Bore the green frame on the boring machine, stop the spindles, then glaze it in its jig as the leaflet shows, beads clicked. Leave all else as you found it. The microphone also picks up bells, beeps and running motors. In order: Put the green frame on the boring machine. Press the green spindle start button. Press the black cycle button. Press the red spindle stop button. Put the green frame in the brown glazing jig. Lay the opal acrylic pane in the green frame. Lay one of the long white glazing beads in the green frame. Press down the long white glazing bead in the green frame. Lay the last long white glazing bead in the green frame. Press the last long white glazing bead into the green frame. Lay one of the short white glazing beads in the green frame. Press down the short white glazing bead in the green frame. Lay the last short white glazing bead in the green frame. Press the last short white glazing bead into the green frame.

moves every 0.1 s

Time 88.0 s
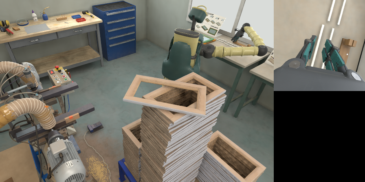C538 R815758856479590538582495557030e823729716

R499499501
hold
R500501499500500500503
R504510496499500501500
R508519493498500502500
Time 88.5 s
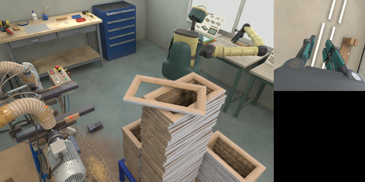C538 R817761855479590537582496557033e823729715

R510526490498500502495
R510529490498501502500
R505527495
R501524500500500501500
R498518502
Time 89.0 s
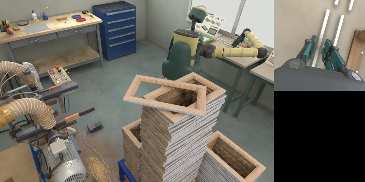C538 R820776852476590535583500556028e822734712

R499512501
R499506500
hold
hold
R499498500
R499496500
